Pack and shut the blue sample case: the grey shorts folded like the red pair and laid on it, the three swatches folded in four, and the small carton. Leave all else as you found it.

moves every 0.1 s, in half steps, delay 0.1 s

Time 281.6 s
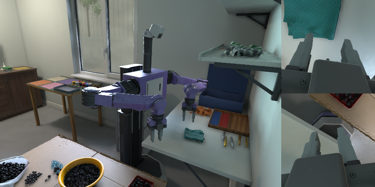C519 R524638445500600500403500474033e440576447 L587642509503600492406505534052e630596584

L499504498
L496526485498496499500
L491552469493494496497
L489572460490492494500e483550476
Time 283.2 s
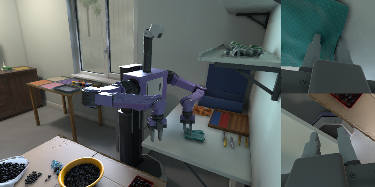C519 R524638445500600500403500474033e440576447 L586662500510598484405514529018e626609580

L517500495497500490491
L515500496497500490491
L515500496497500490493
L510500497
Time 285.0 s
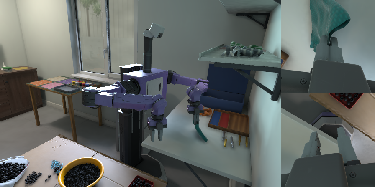C519 R524638445500600500403500474033e440576447 L599641499517598487402517504005e629595580

L525472530499464502500
L526472532499464504500
L526472532499464504500
L526472532499464502500
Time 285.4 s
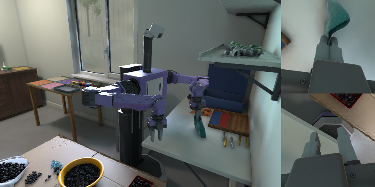C519 R524638445500600500403500474033e440576447 L603635504517598490403516483005e631589584

L524472533499464502500
L526472532501464502500e504472528
L526472532501462504500e505478532
L526472532501464504500
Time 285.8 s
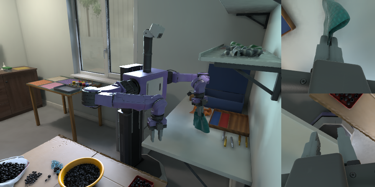C519 R524638445500600500403500474033e440576447 L607630510517598493408514462005e632584590

L526470532499464502500
L524472533499464502500
L524472533499464502500
L523474529499466504500
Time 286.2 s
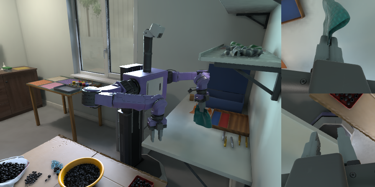C519 R524638445500600500403500474033e440576447 L611626515517598496417512445005e632579596

L516482520501476502500
hold
hold
hold
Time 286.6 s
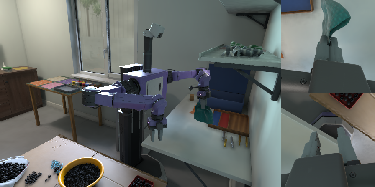C519 R524638445500600500403500474033e440576447 L615622520516599499429510430005e632576600

hold
hold
hold
hold
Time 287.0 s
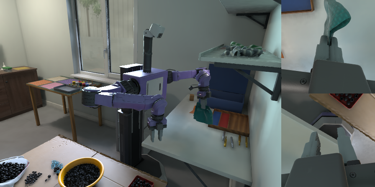C519 R524638445500600500403500474033e440576447 L615622520516599499429511430005e632576600

hold
hold
hold
hold
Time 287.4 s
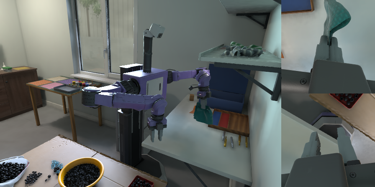C519 R524638445500600500403500474033e440576447 L615622520516599499429511430005e632576600

hold
hold
hold
hold
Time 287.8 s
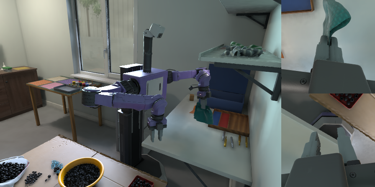C519 R524638445500600500403500474033e440576447 L615622520516599499429510430005e632576600

hold
hold
hold
hold
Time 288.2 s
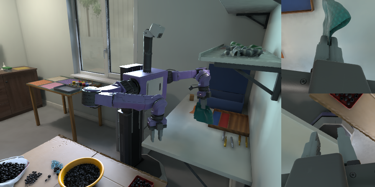C519 R524638445500600500403500474033e440576447 L615622520516599499429510430005e632576600

hold
hold
hold
hold
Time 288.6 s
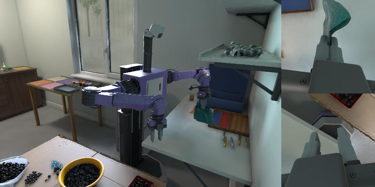C519 R524638445500600500403500474033e440576447 L615622520516599499429510430005e632576600

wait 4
L497524497507500494500e501510481
L494550493513500486500e500514461
L489572491519500480500e499518444
L488572487519500480500
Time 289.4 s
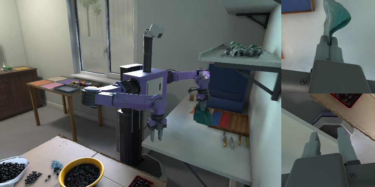C519 R524638446500600500403500474033e440576447 L614625519519598502430515431005e632577597

L480562481515500486500
L472550473508500492500
L466540468505500495500
L465538464503500495500e486516442
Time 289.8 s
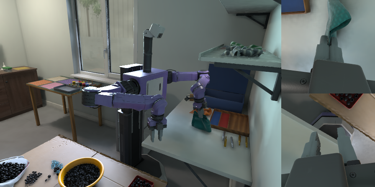C519 R524638445500600500403500474033e440576447 L610638515528595512432529433005e631579586

L463542463499500498500e485522446
L460548459e487532454
L460550459495500504500e486538456
L460550459495500505500
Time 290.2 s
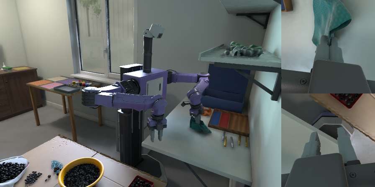C519 R524638445500600500403500474033e440576447 L605644509530595513432530433005e628582576

L463548463493500506500
L466546466492500508500
L467544470492500508500
L472540473492500508504e489538484
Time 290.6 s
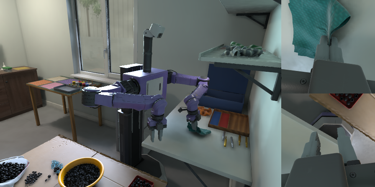C519 R524638445500600500403500474033e440576447 L598654502526596509431525432005e625588569

L478528479491500507500e494532493
L486514485493500506507
L492502492495500504500
L493500496495500504507
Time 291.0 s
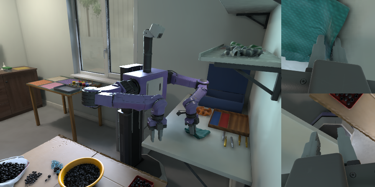C519 R524638445500600500403500474033e440576447 L594659498522597505431519431015e624594567

L493500496495500504500
L492500494495502505500
L488502487494500508500
L480504479491500511500
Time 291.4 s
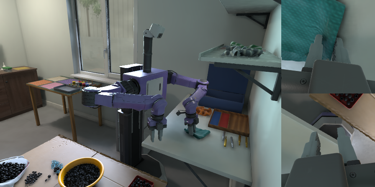C519 R524638445500600500403500474033e440576447 L592659497519598502430516431022e624595567

L474506474489500511500e495522497
L472502474489502511504e495522497
L481484483492504508500e498510499
L487466491496506507504
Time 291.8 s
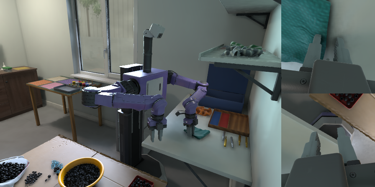C519 R524638445500600500403500474033e440576447 L588659493513599496429507430026e623598567

L495450497499508504500
L496450501501510504500
L501460510501518504500
L506474521503528503500e513498525
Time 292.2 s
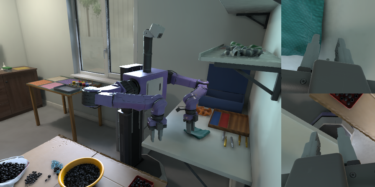C519 R524638445500600500403500474033e440576447 L587651492510599495425504434030e624595567

L511486532502536501500e516508535
L510490535504540501500e513512532
L510490535502540501500
L509488533504540501503
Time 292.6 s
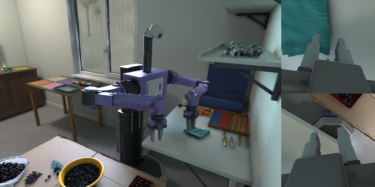C519 R524638445500600500403500474033e440576447 L588649497507600494413504451030e626595572

L511488532502538501500
L510488535504538501500
L510490535504538501500e509508531
L510488535504540501500
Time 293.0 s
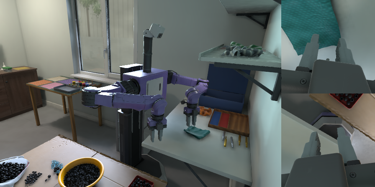C519 R524638445500600500403500474033e440576447 L590646503505600495404504474033e628595578

L509488533504540501500
L512490534504540501500
L512488534502538501500
L510488535502538501500e508504535
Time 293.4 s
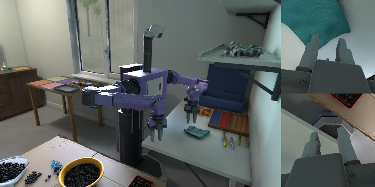C519 R524638445500600500403500474033e440576447 L592644509503600496400503498033e630596584

L510488535502538501500e505508532
L509490533504540501503e504508528
L511490532504540501500e505502532
L511490532504538501500e504498530
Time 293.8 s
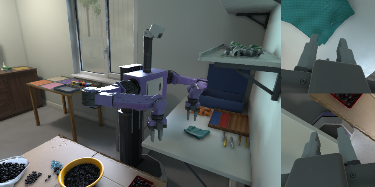C519 R524638445500600500403500474033e440576447 L593642515502600497403502522036e631597590

L506492523502526501500e501502518
L503496512
hold
hold
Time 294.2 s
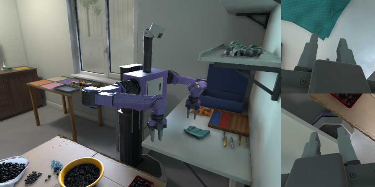C519 R524638445500600500403500474033e440576447 L595641519501600498407501537036e631597594

hold
L503496512502512499500
L506492523502526499500
L509488533504538501500
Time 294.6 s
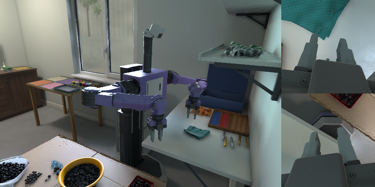C519 R524638445500600500403500474033e440576447 L595641520501600499408501540036e631597594

L509488533502538501500
L506492523502526501500
hold
hold
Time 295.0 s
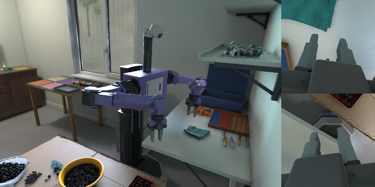C519 R524638445500600500403500474033e440576447 L596639525500600500418500557036e632596599

L500500500
hold
L500500500500498500500
L497502490499488498500
L497504480498474499503e500502484
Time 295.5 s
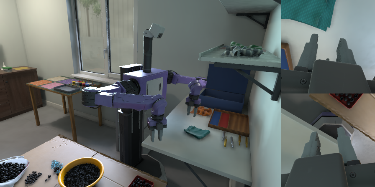C519 R524638445500600500403500474033e440576447 L596639525500600500418500557036e632596600

L494504471496464499500e497506476
L496506470496460499500
L494506471496462499500
L494506472495462497504
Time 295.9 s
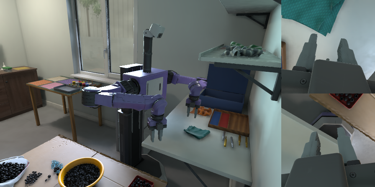C519 R524638445500600500403500474033e440576447 L596640520501600498409501541039e631597596

L494504471495462497500
L496504470495462497500
L494504471496462499500e496498472
L494504471496462499504e497498474
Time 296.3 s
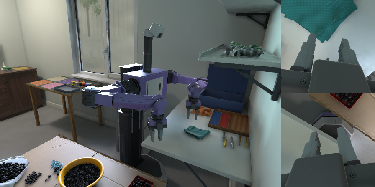C519 R524638445500600500403500474033e440576447 L595641515503600496402504519043e631595591

L494504471496460499500e496496472
L496504470496460499500e494492471
L494506471496462499500e494494472
L494504471496462499503e494494472
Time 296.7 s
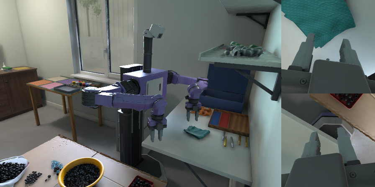C519 R524638445500600500403500474033e440576447 L594642510505600495400504494047e631594586

L494506471496462499500e494492472
L496506470495462497500e494490472
L496514470497462497500e491496469
L496524472496462495500e488502466
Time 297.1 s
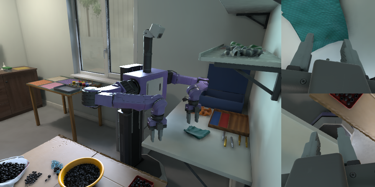C519 R524638445500600500403500474033e440576447 L593643505507600494404505471050e630593581

L498530471498462494500e489504468
L498534471498462492500e485506463
L498532469496460493500
L498532469496460493500
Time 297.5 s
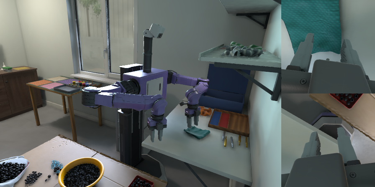C519 R524638445500600500403500474033e440576447 L592648499512599495414508449050e628593575

L498532469496462493500
L497534474498464494500
L497542482499476496500e484518473
L500548492e491530490
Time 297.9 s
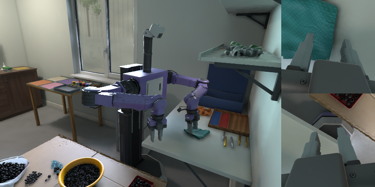C519 R524638445500600500403500474033e440576447 L592653494517598497429510430050e625593568

L499542498
L500526500498500501500
L500514500
L501510502500500500489
